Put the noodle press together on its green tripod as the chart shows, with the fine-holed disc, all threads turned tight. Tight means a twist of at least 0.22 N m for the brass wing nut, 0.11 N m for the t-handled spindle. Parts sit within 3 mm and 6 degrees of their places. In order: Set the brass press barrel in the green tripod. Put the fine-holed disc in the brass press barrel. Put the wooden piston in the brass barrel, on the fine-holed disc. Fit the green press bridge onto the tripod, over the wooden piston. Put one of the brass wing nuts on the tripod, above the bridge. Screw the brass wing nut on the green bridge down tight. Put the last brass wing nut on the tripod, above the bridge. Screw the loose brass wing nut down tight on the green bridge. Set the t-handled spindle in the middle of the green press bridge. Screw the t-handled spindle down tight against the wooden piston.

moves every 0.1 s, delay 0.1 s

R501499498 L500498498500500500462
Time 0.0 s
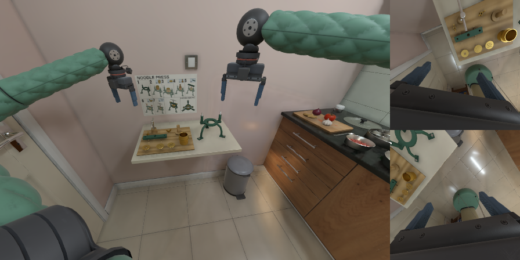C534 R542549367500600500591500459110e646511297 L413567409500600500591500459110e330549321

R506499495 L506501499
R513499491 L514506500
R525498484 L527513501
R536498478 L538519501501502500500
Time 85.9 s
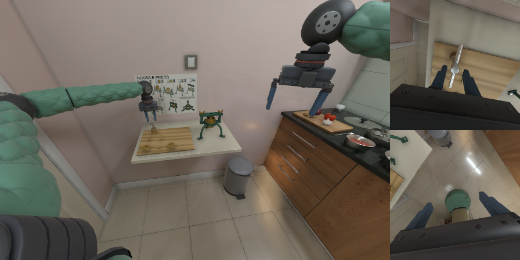C534 R576548346500600500591500459110e671518266 L427613444500600500599500516037e347546345

L500508499
L500502499
hold
hold
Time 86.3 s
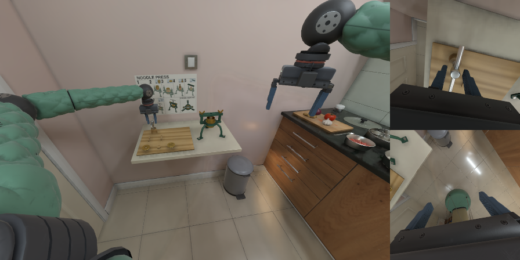C534 R576548346500600500591500459110e671518266 L427617444500600500599500516037e347548345

L500498498500500501463
hold
L501498499500500500500
hold
hold
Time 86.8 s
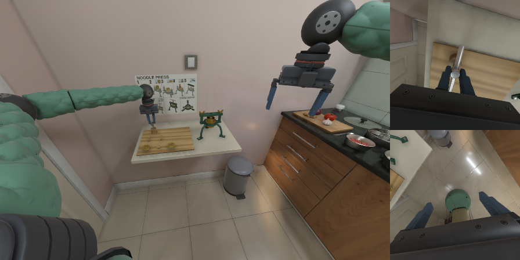C534 R576548346500600500591500459110e671518266 L427617444500600500599500516021e348548345

hold
L501487499
L501475498
L502463498
L505455498500501500500e507488506
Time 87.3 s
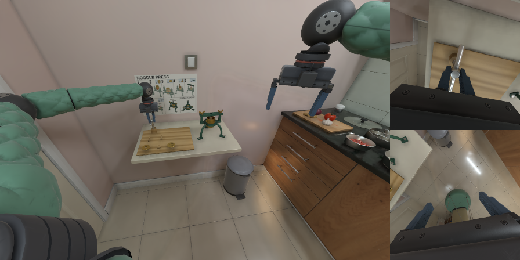C534 R576548346500600500591500459110e671518266 L427612444500600500599500516021e347547345

L517453499500506500500e514483512
L530454499500513500500e521480518
L540461499500519501500
L547465499500524500500
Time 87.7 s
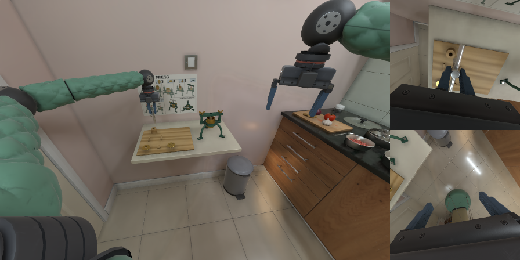C534 R576548346500600500591500459110e671518266 L433595444500600500600500507021e351541347

L550472499500525500500
L553474498500527500500e536482527
L553477498500527500500e538481526
L553479498500526500500
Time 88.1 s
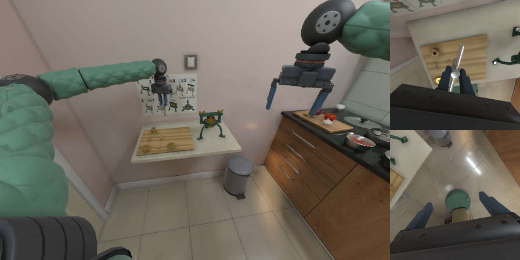C534 R576548346500600500591500459110e671518266 L454583444500600500596500471021e362534356

L555481498500526500500
L556482498500527500500
L555483498500526499500e545487524
L556484498501527499500
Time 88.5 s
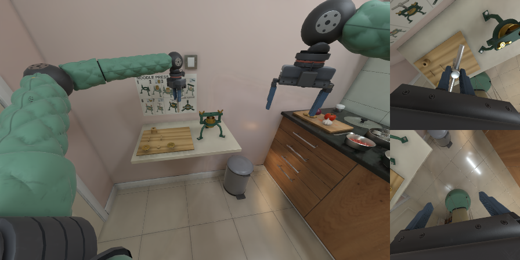C534 R576548346500600500591500459110e671517266 L476576444499600500577500437021e376528365

L554484498501526500500
L556486497500527500500e551494522
L557489498500526500500e553494521
L557492498501525500500e553496519
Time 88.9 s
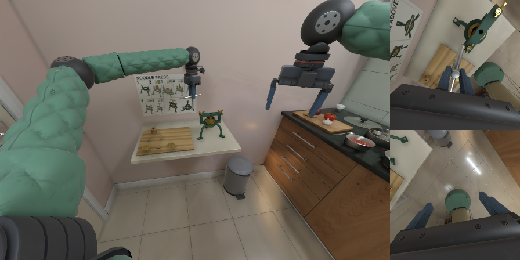C534 R576548346500600500591500459110e670517266 L499570443500600500548500412021e394523373

L554500498501521500500e552501518
L549506498500515500500e549505516
L533512499500508500500e535509512
L516514499e521509508
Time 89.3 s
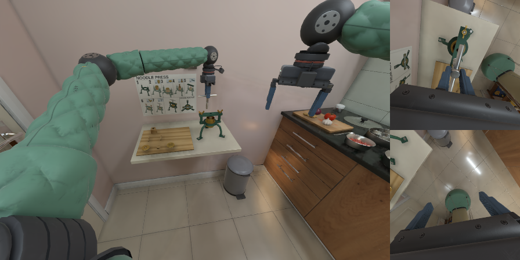C534 R575548346500600500591500459110e670517266 L519570443499600500521500402021e412522379

L504509499
L501501498500500499500
hold
hold
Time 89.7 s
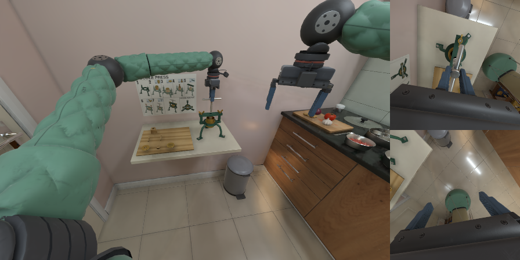C534 R575548346500600500591500459110e670517266 L526575443500600500516500401021e415524380

L500501498
L500504498
L499504499
L499503499
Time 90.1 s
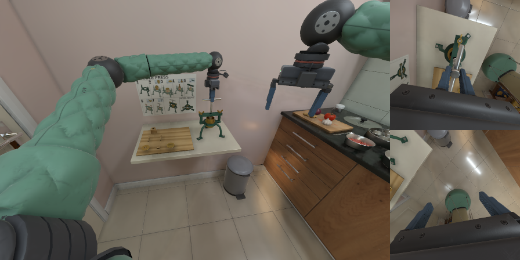C534 R575549346500600500591500459110e670517266 L526577443500600500516500401021e415524381

L500501499
L500500498
L500499499
L500499499500503500500
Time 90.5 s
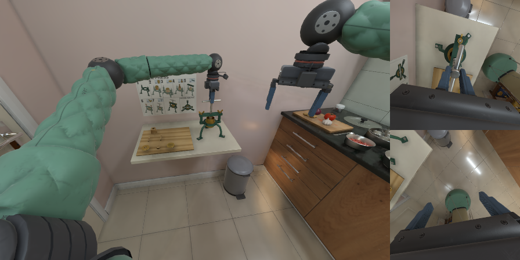C534 R575549346500600500591500459110e670517266 L526578443500600500516500401021e414525381

L500500499500518500500
L500500499500535500500e509507504
L500500499500544500500
L500500499500545500500
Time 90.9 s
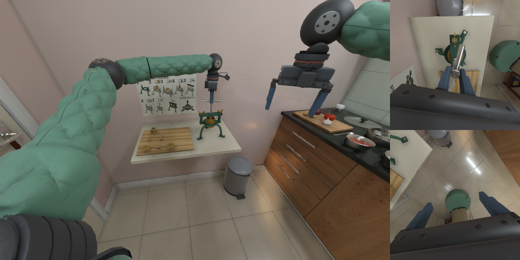C534 R575549346500600500591500459110e670517267 L526578443500600500491500400021e414526381

L500500499500546500500e508510504
L501500499500545500500
L501500499500546500500e509508504
L501500498500545500500
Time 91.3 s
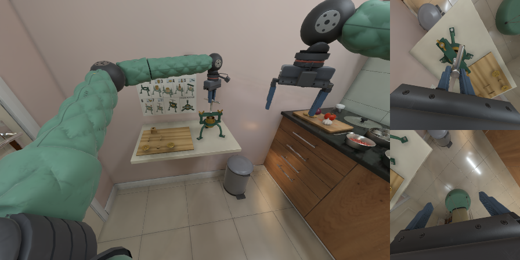C534 R575548346500600500591500459110e670517267 L526578444500600500426500433021e415528382

L500500498500545500500e508508504
L500500498500542500500
L500500498500527500500
L500499498500510500500
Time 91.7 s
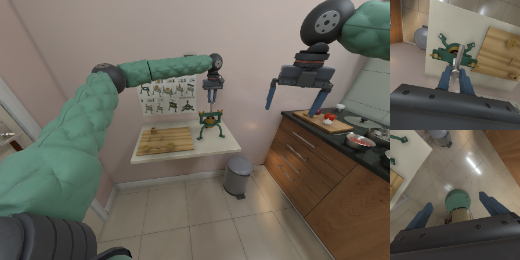C534 R575548346500600500591500459110e670517266 L526578443500600500401500488021e414530382

hold
hold
L500500498500499500540
L500500498500499500540
L500500498500499500540
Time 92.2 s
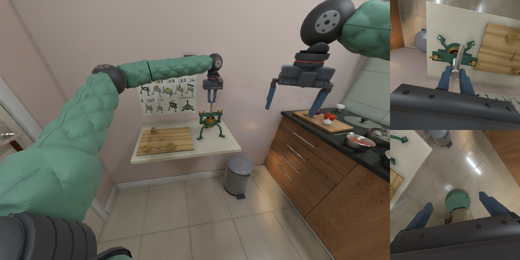C534 R575548346500600500591500459110e670517266 L526578443500600500400500492021e415531382

L500499499500500500540
L500498499500500500539
hold
hold
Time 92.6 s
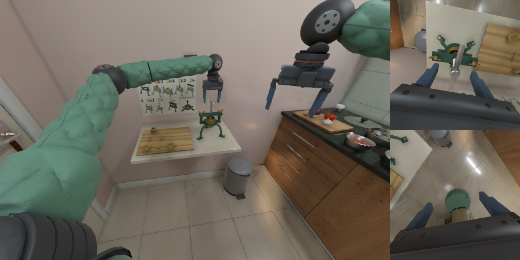C534 R575548346500600500591500459110e670517266 L526579443500600500400500491075e415531382

hold
L498498497
L489498487
L479497477500499500500e480502495
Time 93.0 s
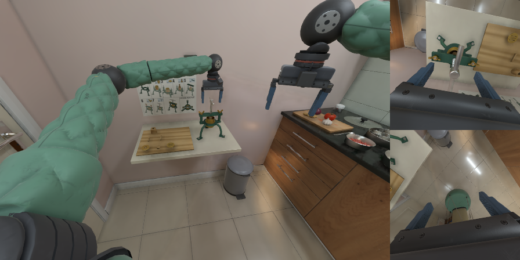C534 R575548346500600500591500459110e670517266 L526579443500600500400500491096e414531382

L474497473500496500500e475501493
L474498475500492500500e476503493
L473500484500490500500e479505494
L472500495500490500500e482504494
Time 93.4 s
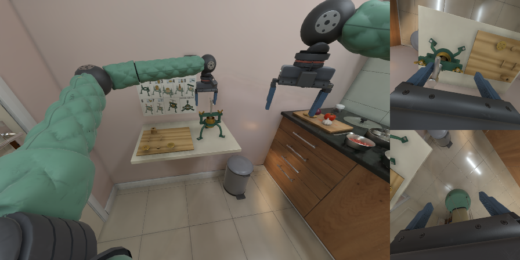C534 R575548346500600500591500459110e670517266 L516579434500600501401500485097e402531379

L474499506499490500500
L481499514499490500500
L492499521500490500500
L502499524500489501500
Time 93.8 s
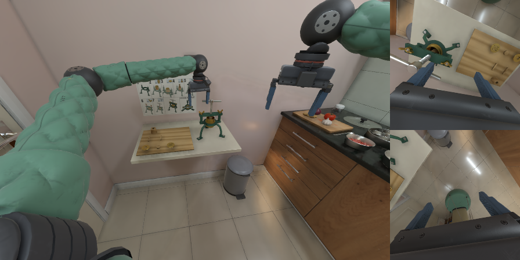C534 R575548346500600500591500459110e670517267 L506579437500600500405500469096e394532376

L514499521500489501500
L524499515501490500500e534498512
L530499505501490500500e534497511
L532498495501490500500e532498510
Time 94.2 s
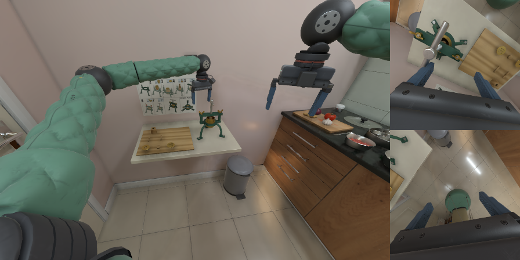C534 R575548346500600500591500459110e670517266 L512579445500600500411500455095e402531379

L529498484500490500500e526500508
L524499475500490500500e518500505
L515499467500490500500e507500502
L504498465501490500500e497500499
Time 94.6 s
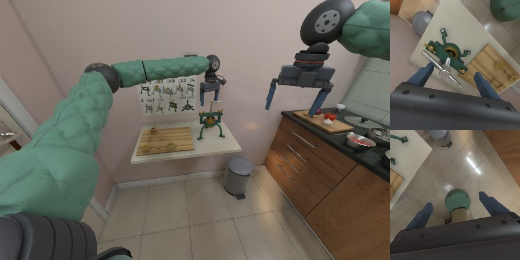C534 R575548346500600500591500459110e670517266 L523580438500600500418500442096e409530381

L492498467500490500500e489501497
L484499472500490500500e483503495
L476499484500490499500e482504495
L474499494500490500500
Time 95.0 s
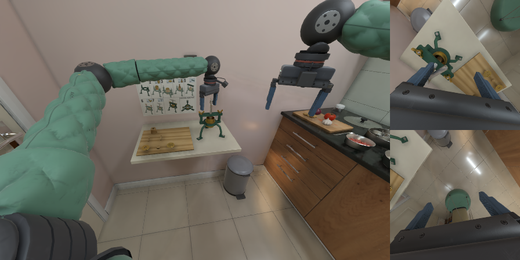C534 R575548346500600500591500459110e670517267 L519580426500600501428500431096e403529378

L476499506499490500500
L482499515499490500500
L491499523500490500500
L502499525500490500500
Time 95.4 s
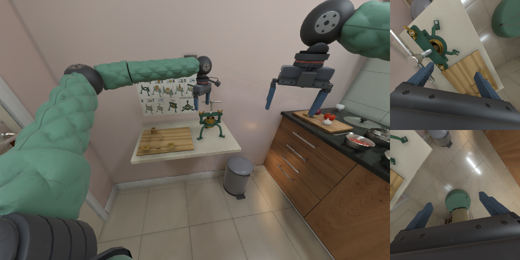C534 R575548346500600500591500459110e670517267 L510580430500600500439500421096e395530376

L515499523500490500500e530499511
L524499518500490501500e536497512
L531499509501490501500e538497512
L534499499501489500500e536499511
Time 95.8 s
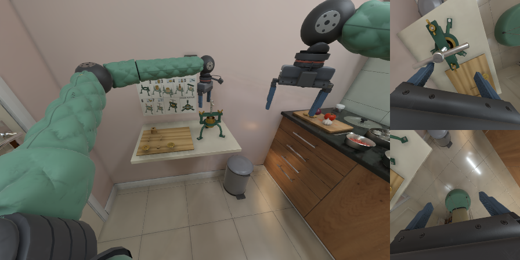C534 R575548346500600500591500459110e670517266 L517580439500600499451499413096e403529379

L533499487501489500500e530499508
L527498478500490500500e523500506
L518498470500490500500e513499503
L508499467500490499500e503500501
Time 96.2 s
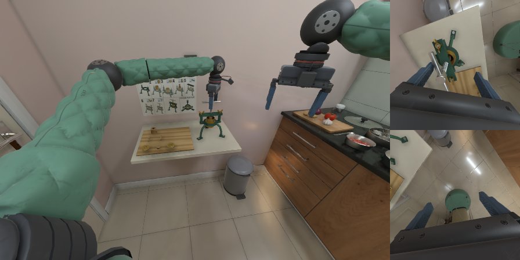C534 R575548346500600500591500459110e670517266 L529581434499600500465500406096e413527381

L495499470500490499500e492501498
L486498474500490500500
L478498484500490500500
L475499495500490500500
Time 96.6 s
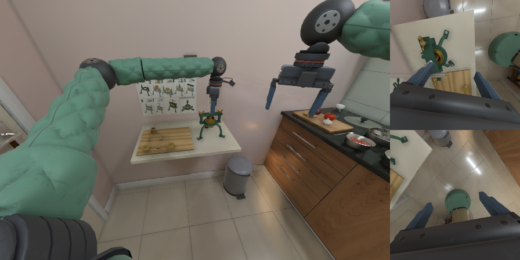C534 R575548346500600500591500459110e670517267 L526581422500600500479500402096e408526379

L476500507500490500500
L481500516500490500500
L491499524499490500500e509502504
L502499528499490500500e520500507
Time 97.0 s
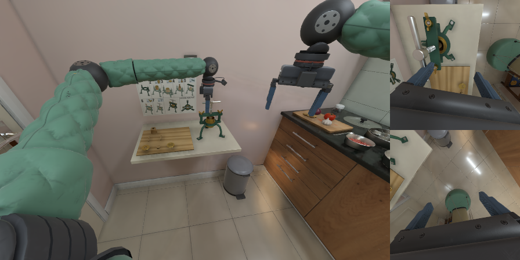C534 R575548346500600500591500459110e670517267 L518581427500600500494500400096e400527377

L514499528500490501500
L523499522501490501500
L531498513501490500500
L534498503501490500500
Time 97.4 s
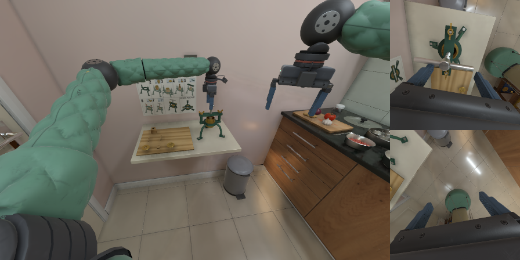C534 R575548346500600500591500459110e670517266 L524581438499600499509499400096e409527380

L533498491501490500500e533498507
L529499481501490500500e527496505
L520498474500490499500e517497503
L510498470500490499500
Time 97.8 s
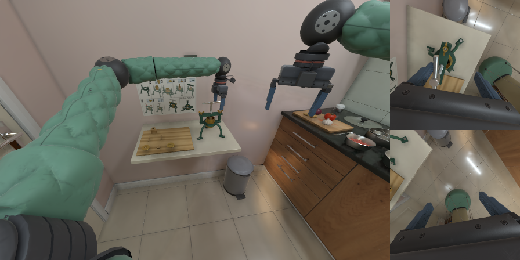C534 R575549346500600500591500459110e670517266 L536582434499600500523500403096e420525382

L497499471500490500500
L487499477500490500500
L479499486500490500500
L475499496500490500500
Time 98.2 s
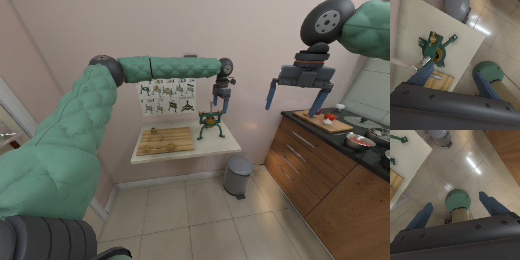C534 R575548346500600500591500459110e670517267 L534582423500600500537500407096e416523381

L475500507500490500500e489503498
L479500518500489500500e495502499
L488499526500489500500
L498498531500489500500
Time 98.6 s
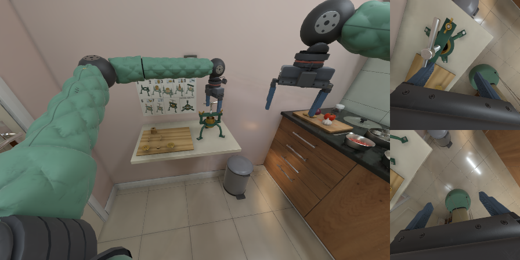C534 R575548346500600500591500459110e670517267 L526582428500600500551500414096e409523379

L511499530500490500500
L520499526500490500500
L529499517500490500500e543501510
L528498510501491500474
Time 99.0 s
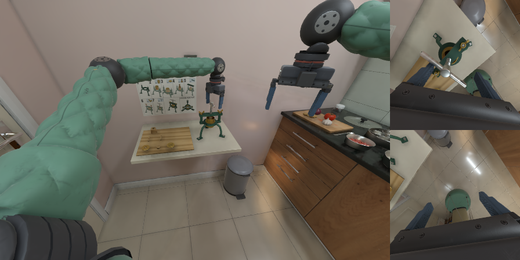C534 R575548346500600500591500459110e670517267 L529582439500600500562500421096e416525381

L501497508501494500500
L472498508501498500460
L467498504500500500467
L482498497
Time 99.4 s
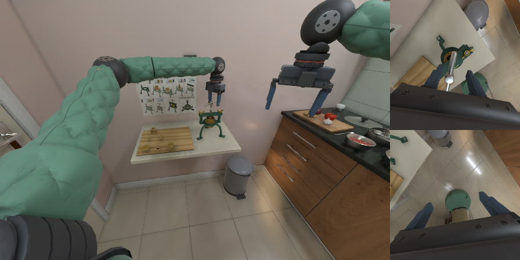C534 R575549346500600500591500459110e669517266 L530582444499600500569500427054e418524382

L496499495500500500500
L501499497
hold
L500498499500500500460
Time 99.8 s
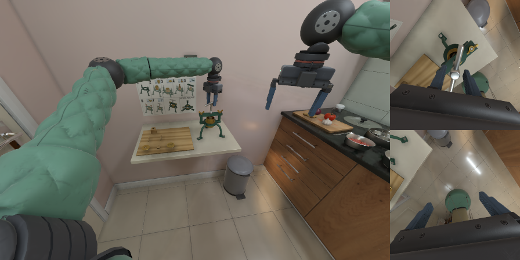C534 R575548346500600500591500459110e670517266 L526583443500600500569500427040e415525381

Le508500502
hold
hold
hold
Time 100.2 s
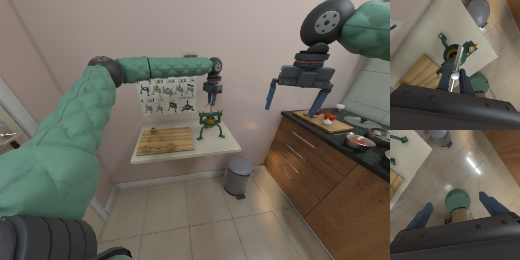C534 R575549346500600500591500459110e670517266 L526583443500600500569500427021e415524381

hold
L500498498500518500500
L499498498500537500500e507510504
L499498498500545500500
L499498498500546500500e507510504
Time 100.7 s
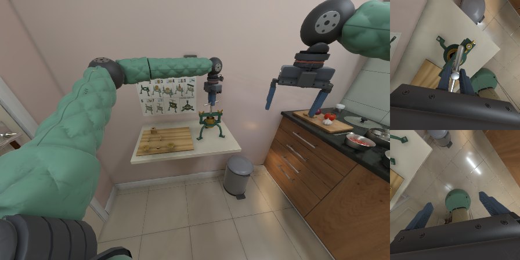C534 R575549346500600500591500459110e670517266 L526583443500600500548500412021e414525381

L499498499500546500500
L500498499500544500500e508509504
L500498499500535500500
L500498499501524500500
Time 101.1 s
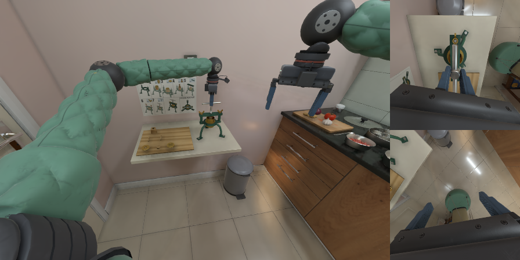C534 R575548346500600500591500459110e670517266 L526583443500600500486500401021e414528382

L500498498500512500500
hold
hold
L500498499500504501522
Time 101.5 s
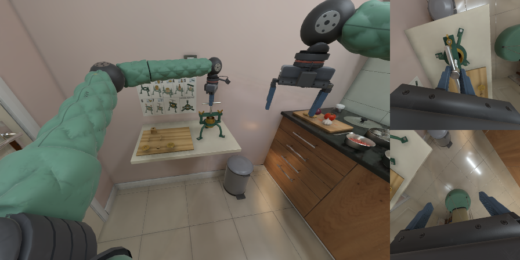C534 R575548346500600500591500459110e670517266 L526583443500600500468500405021e414529382

hold
hold
hold
hold
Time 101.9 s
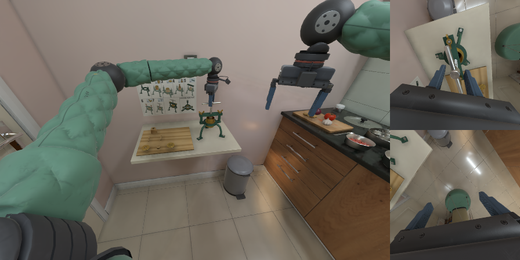C534 R575548346500600500591500459110e670517266 L526583443500600500466500406043e414529382

hold
hold
hold
L500490498
L500481498
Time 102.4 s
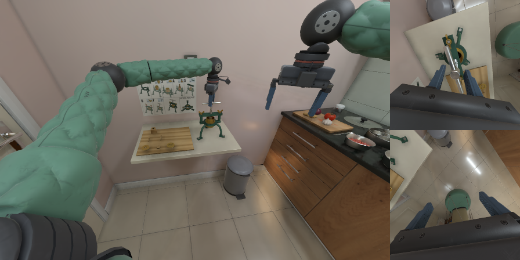C534 R575548346500600500591500459110e670517266 L526583443500600500465500406043e414529382

L500468494e508489499
L499462488e505485497
L497463477e499487496
L496467467e494490495
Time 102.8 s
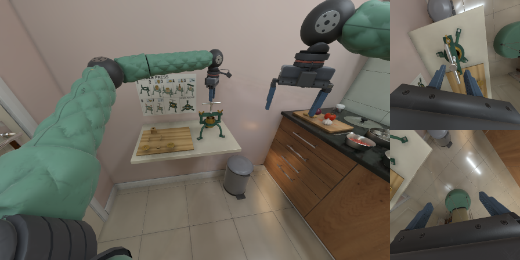C534 R575548346500600500591500459110e670517266 L526572441500600500465500406043e414524380

L495476460e490493495
L495483460e491495496
L496489468e494499498
L498493478e498500499
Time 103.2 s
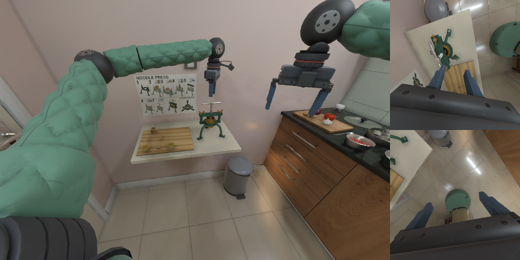C534 R575548346500600500591500459110e670517267 L524561427500600501465500406043e407519377

L500497488
L500498495
hold
hold
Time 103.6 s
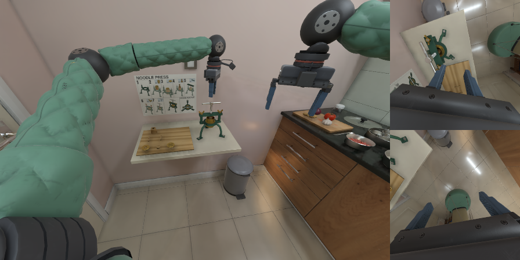C534 R575548346500600500591500459110e670517267 L523560421500600500465500406043e405518376

hold
hold
hold
hold
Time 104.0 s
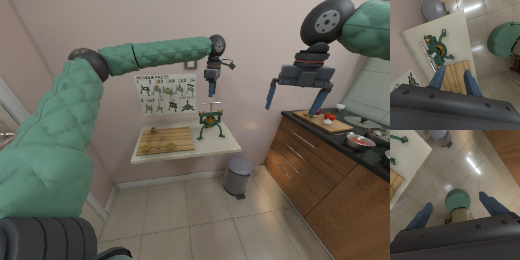C534 R575548346500600500591500459110e670517267 L523560421500600500465500406043e405518376

hold
hold
hold
hold
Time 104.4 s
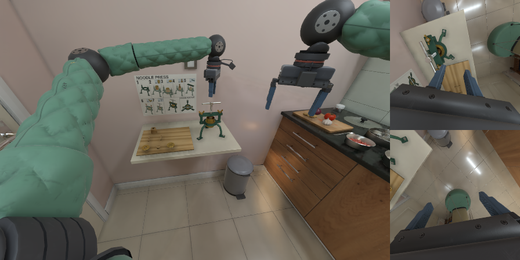C534 R575548346500600500591500459110e670517267 L523560421500600500465500406043e405518376

done
